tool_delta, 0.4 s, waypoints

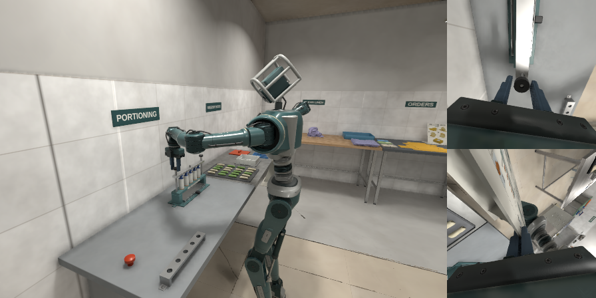R 384 386 1553, 12 68 -72, 80 -50 -34, 2. L -271 413 1141, 0 100 -1, 83 -1 -56, 37. Base. Camera 638, 0 25 97, 100 -1 0

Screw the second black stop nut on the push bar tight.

R500500500501500501498 L500500500500500424488 B500500500
